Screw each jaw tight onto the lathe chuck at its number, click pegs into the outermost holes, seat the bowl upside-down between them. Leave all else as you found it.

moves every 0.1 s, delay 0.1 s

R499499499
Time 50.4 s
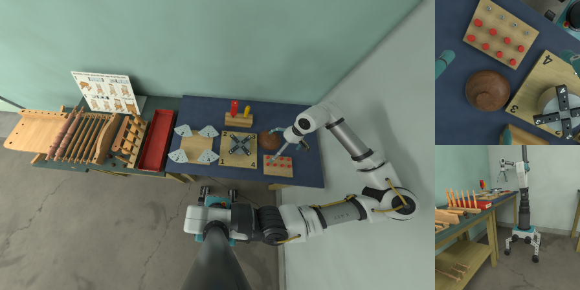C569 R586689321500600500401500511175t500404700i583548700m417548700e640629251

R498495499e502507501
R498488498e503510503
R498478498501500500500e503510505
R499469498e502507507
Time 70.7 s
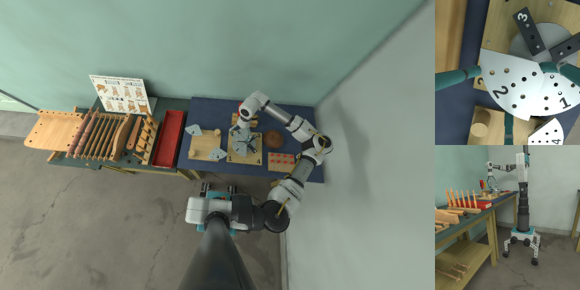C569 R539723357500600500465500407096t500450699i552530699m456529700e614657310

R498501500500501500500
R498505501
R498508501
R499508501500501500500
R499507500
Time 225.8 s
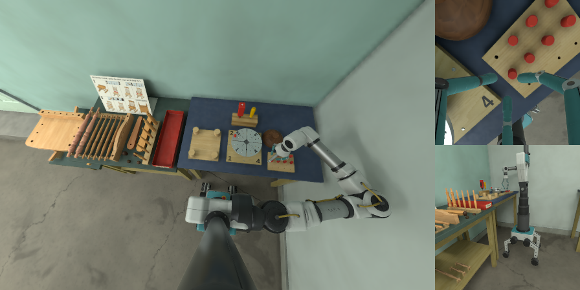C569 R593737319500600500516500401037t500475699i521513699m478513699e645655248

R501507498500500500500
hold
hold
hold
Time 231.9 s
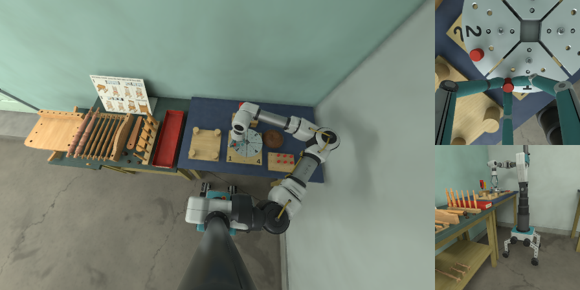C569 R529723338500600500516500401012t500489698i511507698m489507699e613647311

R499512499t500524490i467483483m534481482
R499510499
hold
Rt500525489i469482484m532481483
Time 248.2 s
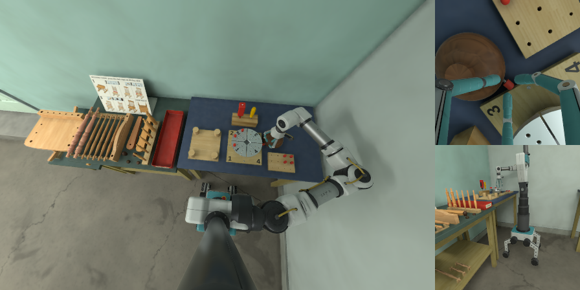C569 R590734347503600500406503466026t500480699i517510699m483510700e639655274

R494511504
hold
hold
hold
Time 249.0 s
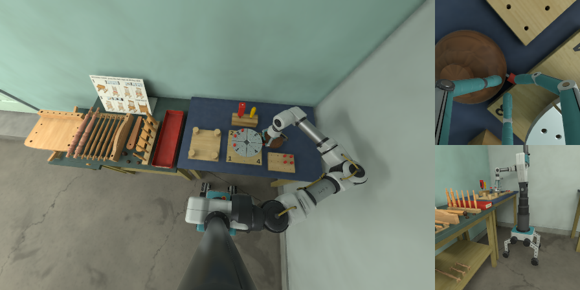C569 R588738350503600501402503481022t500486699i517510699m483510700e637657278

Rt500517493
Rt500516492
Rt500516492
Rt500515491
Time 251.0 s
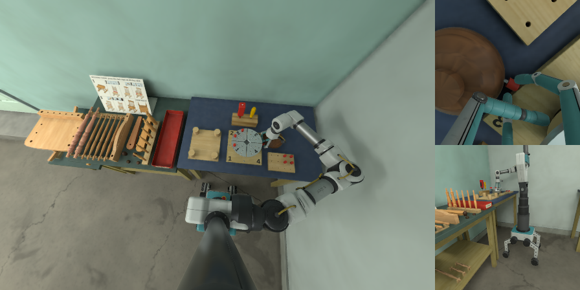C569 R587747350500600499402500482049t500554653i517510699m483510700e637660278

R499507499t500499501
R499504499
hold
hold
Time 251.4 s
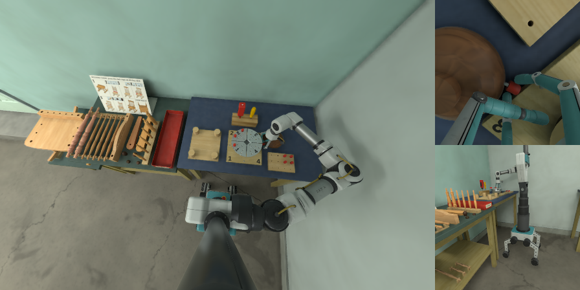C569 R587750350500600500402500482048t500553654i517510699m484508699e637661278

hold
Ri497498501
Ri492495497m505498500
Ri492495497m508496497
Ri492496497
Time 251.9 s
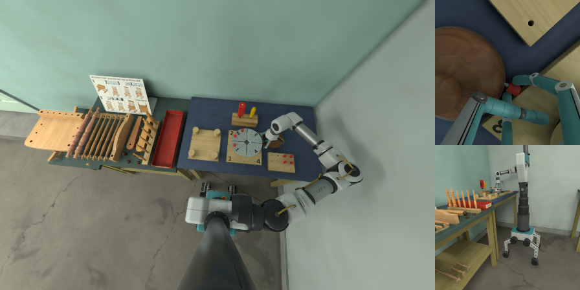C569 R587750350500600500402500482044t500553654i513507699m485508700e637661278

Ri492497497
Ri491498497m506499498
hold
Ri493499498
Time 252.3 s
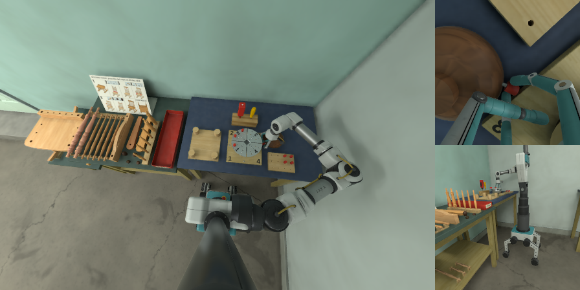C569 R587750350500600500402500482042t500553654i512505698m485506698e637661278

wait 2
R499496499
R499494497e501496498
R502489494e503493494
R505485490
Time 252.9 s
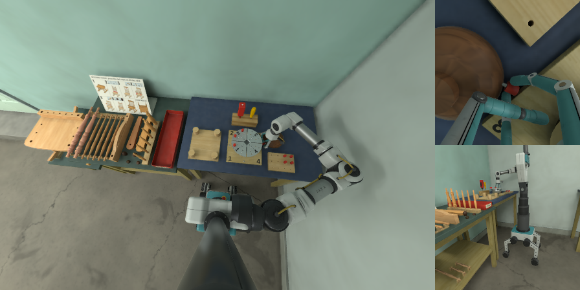C569 R587750350500600500402500482042t500553654i512505698m485506698e637661278

R512481485
R517478480
R522472475
R524466473
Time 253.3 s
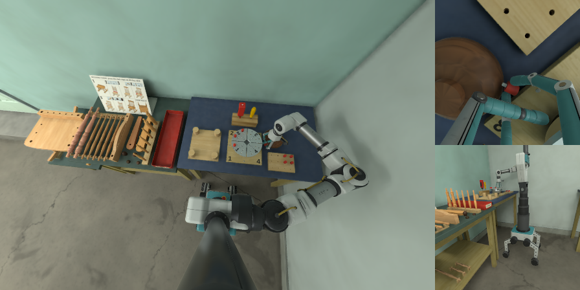C569 R590745346500600500402500482042t500553654i512505698m485506698e639658273

R519461475500500501500
R512460480500501503500
R503461485500503506500
R496465487501504509500
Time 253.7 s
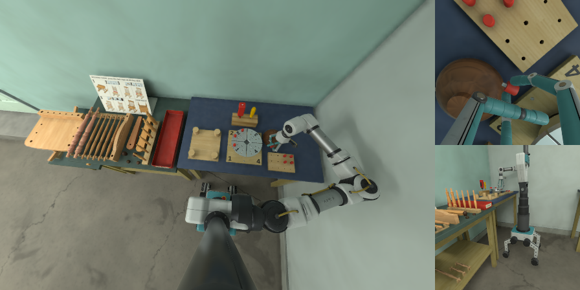C569 R597734339499600501402499482042t500553654i512505698m485506698e643655262

R491469489502506513500
R487473489503507516500
R484478491503508520500
R482482491504509522500
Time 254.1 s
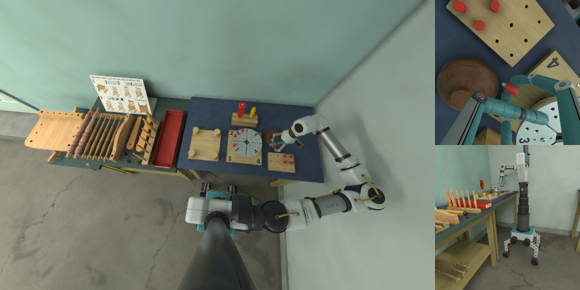C569 R595724336487599503402488487042t500553654i512505698m485506698e645654254

R481487493504510524500
R480490493505510526500
R480494494505511528500
R480496495505512529500
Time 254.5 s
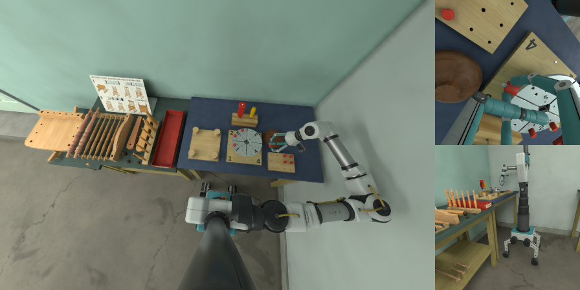C569 R587719334464593509407464496042t500553654i512505698m485506698e646655244

R481499495506513530500
R482502495506513530500
R483505496506513530500
R484507496506513530500
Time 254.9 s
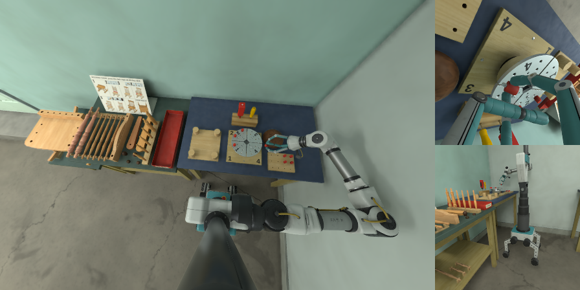C569 R580718333439576520423437504042t500553654i512505698m485506698e646655232

R486509497506512529500
R487511497505512528500
R489511497505512526500
R490512498505512525500
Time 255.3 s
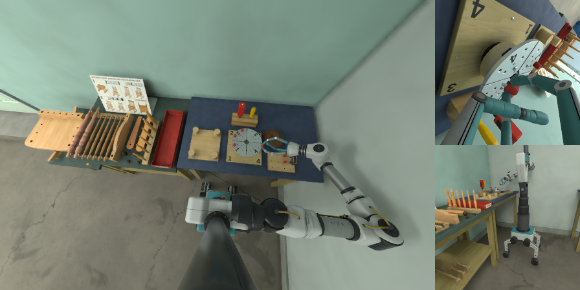C569 R574719333421552533448415508042t500553654i512505698m485506698e645654224

R491512498505511523500
R492512498504510521500
R493511498503508517500
R494509499503507514500
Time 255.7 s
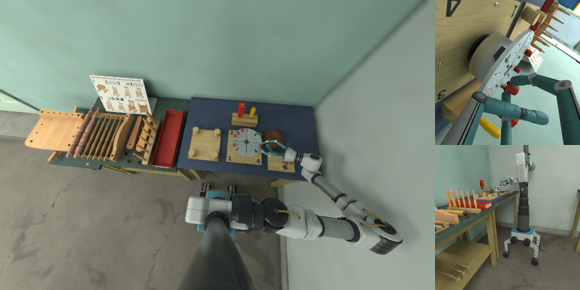C569 R570721334415529544472404509042t500553654i512505698m485506698e644656223

R496507499502505510500
R497505499502504507500
hold
R498500499501501502500
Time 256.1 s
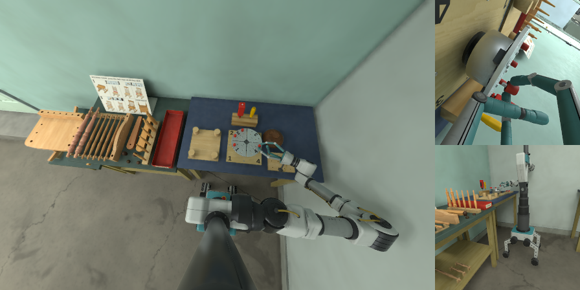C569 R569724334415516550486401508042t500553654i512505698m485506698e645657225

hold
hold
hold
R499501499501500502500
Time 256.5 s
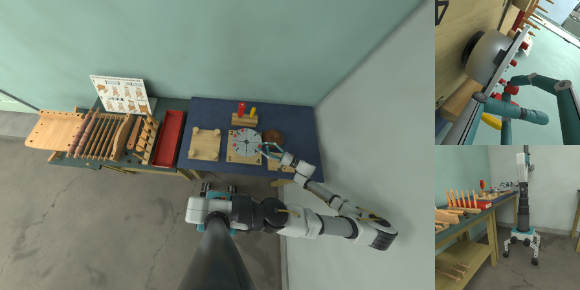C569 R569724334415514551488401507042t500553654i512505698m485506698e645657226

R499503499502500504500
R499505499503500506500
R500505499504500505500
R500504499503500504500
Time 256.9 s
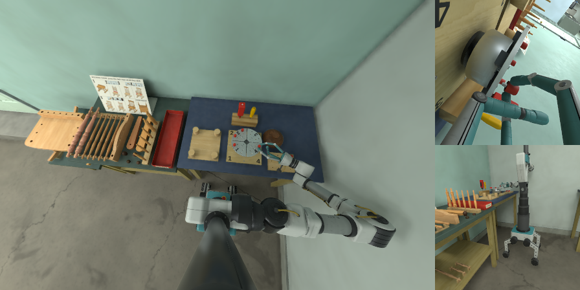C569 R569725334415509551492400505042t500553654i512505698m485506698e645658227

R499504498
R499504498
R498503499
R499503499
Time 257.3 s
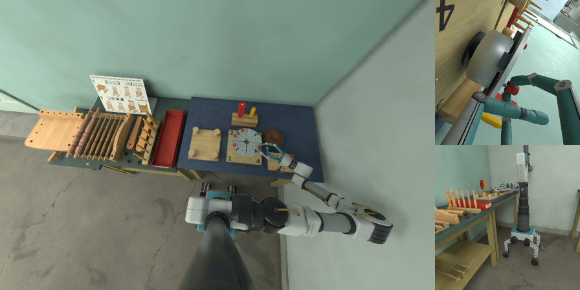C569 R569726333414506552495400503042t500553654i512505698m485507698e645659230

R499503499
R499503499
hold
hold
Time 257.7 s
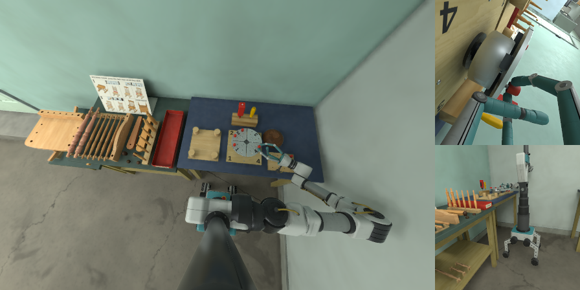C569 R569727334414506551495400503043t500553654i511507698m485509699e645660231

hold
R500500499
R501500500
hold
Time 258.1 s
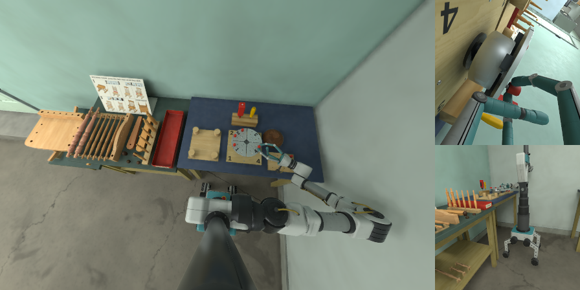C569 R569727334414506551495400503043t500553654i511507698m485509699e645660231

hold
R500500499
hold
hold
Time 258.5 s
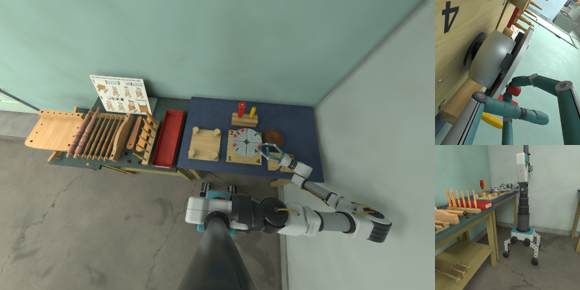C569 R570727334414506551495400503043t500553654i512507698m485508699e645660231

Ri478487490m522487491
hold
Ri479489490m521489491
Ri480493492
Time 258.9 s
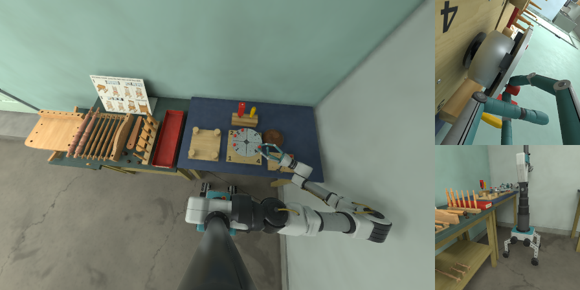C569 R570727334414505551495400503040t500553654i511503697m487506698e646660231

Ri480495492
hold
hold
R500501500
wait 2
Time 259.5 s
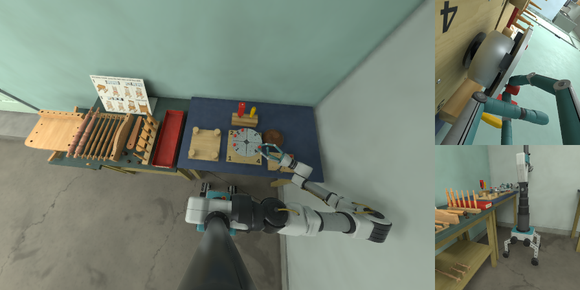C569 R570727334414505551495400503040t500553654i511503697m487506698e646660231

R500500500498500496500
R500499500495500492500
R499497501492500487500
R499496501490500484500
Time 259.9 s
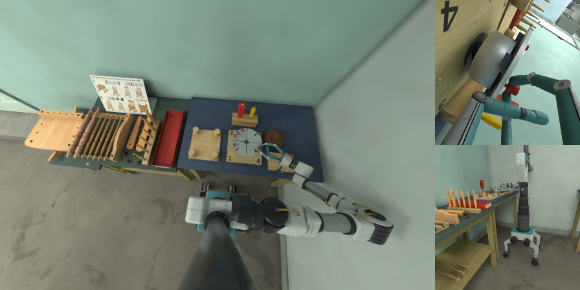C569 R570727334415510551491401505040t500553654i511503697m487506698e645659230

R500496501489500482500
R500496501489501482500
R500497501491501484500
R501498500493501488500
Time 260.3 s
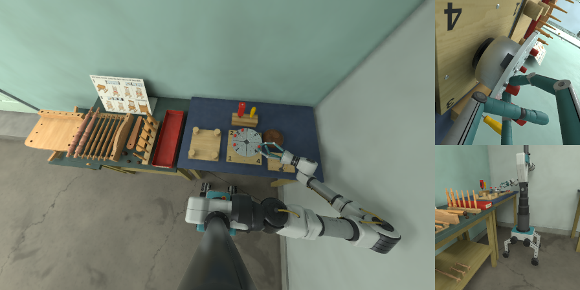C569 R570726334418531548474405516040t500553654i511503697m487506698e645656224

R501499500
hold
hold
hold
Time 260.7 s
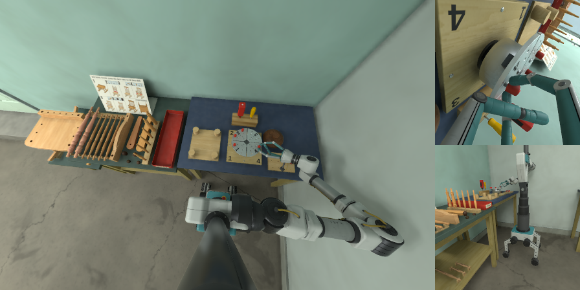C569 R570726334421539547467408520040t500553654i511503697m487506698e645655222

hold
Rt500491511
Rt500482519
Rt500483518
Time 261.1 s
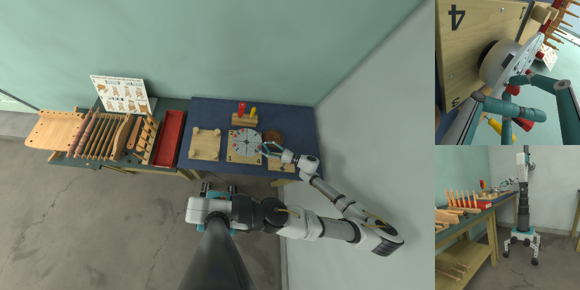C569 R570726334421539547467408520036t500548661i511503697m487506698e645655222

Rt500490511
hold
Rt500499501
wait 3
R502502500500501503500
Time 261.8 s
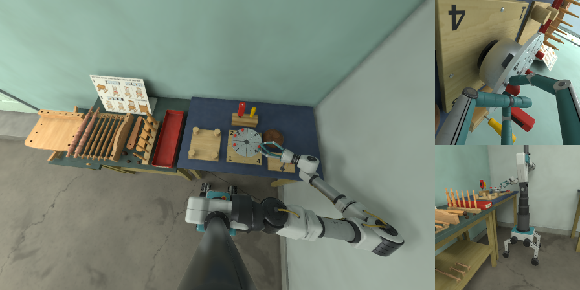C569 R570726334421539547467408520027t500534676i511503697m487506698e645655222

R502503500499501508500
R502504500499500513500
R502504500499500514500
R502504500499500510500
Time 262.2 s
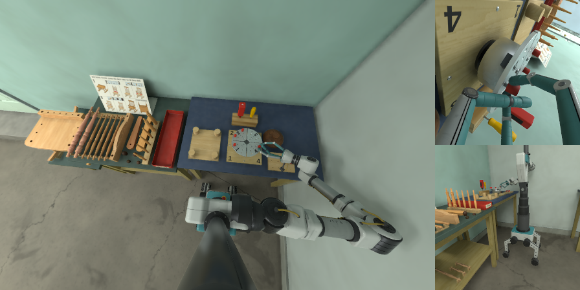C569 R570726334418532547475405521027t500534676i511503697m487506698e645655223

hold
hold
hold
R500501500500501500500
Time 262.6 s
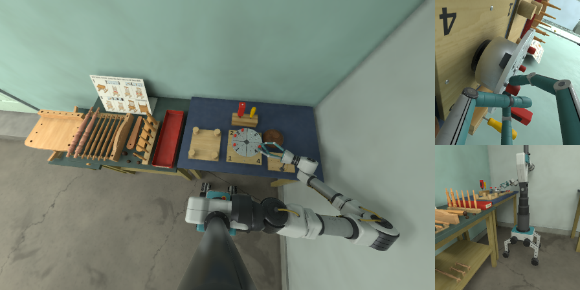C569 R570726334416526547482404521027t500534676i511503697m487506698e645657226

hold
hold
hold
Rt500483512
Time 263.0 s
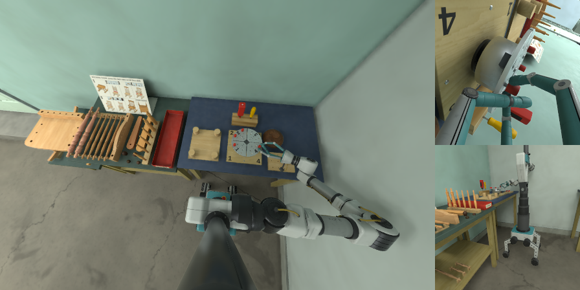C569 R570726334416526547482404521027t500534676i511503697m487505698e645657226

hold
hold
Rt500494505
Rt500490507
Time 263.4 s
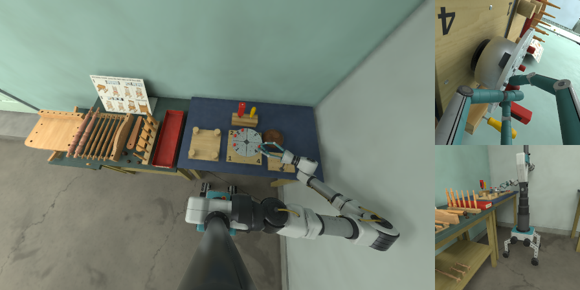C569 R570726334416526547482404521018t500521685i511502697m487505698e645657226

Rt500485509
hold
R501503499
Rt500494502
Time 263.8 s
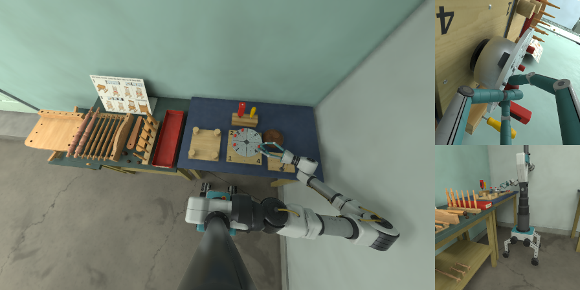C569 R570726334416526547483404521017t500521687i511501697m487504698e645657226

Rt500491503
Rt500487505
Rt500484507
Rt500481510
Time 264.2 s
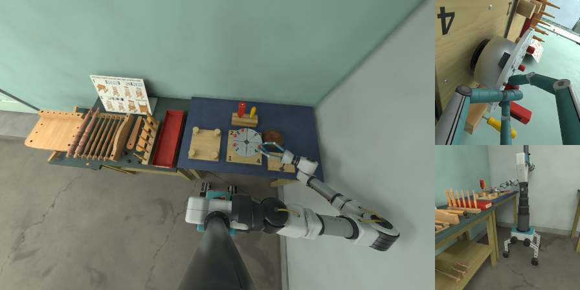C569 R570726334416526547483404521017t500520685i511501697m487504698e645657226

Rt500480511
hold
R500505500499500499500
R500506500
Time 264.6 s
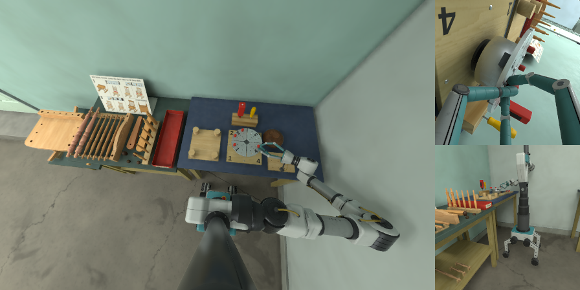C569 R571726334416526547482404521008t500509692i510501696m489503697e645656226

R498507500t500516492
Rt500515493m515494494
R496504501t500510495m515494494
Rt500499501
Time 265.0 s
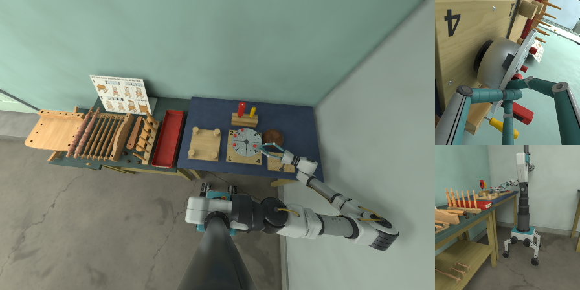C569 R570728334416526547482404521008t500521687i503503694m495504695e645657226

Rt500497502
Rt500498501
hold
R499499500500500500500
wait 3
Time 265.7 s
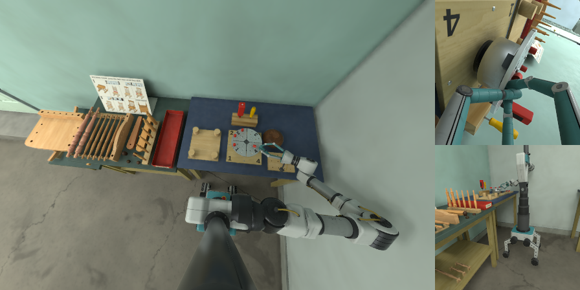C569 R570727334415526547483404521005t500518688i503502694m495503695e645657226

hold
R500497499
R501493498
R501485498
R501478497
R500473498
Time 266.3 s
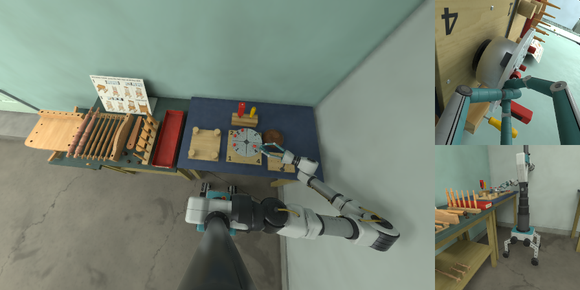C569 R571726334416526547482404521004t500518688i503499694m495500694e645656225

R499473499
R497479500
hold
hold
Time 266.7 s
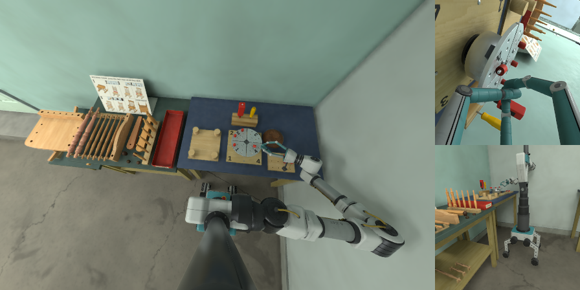C569 R571718334416526547482404521004t500518688i503499694m495500694e644654221

R499498499
hold
hold
R498499499502499497500t500467511i510509506m492508505
R498498500504499494500t500462511i516511506m487510505
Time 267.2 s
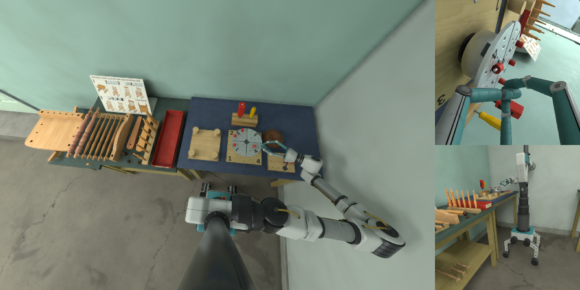C569 R571717333416526547482404521004t500516689i503499694m495500695e644654221

R497497500509497488500t500463509i518514505m484512504
R496496501513495482500t500482503i510508501
R494495501518491475500
R493494501522488470500
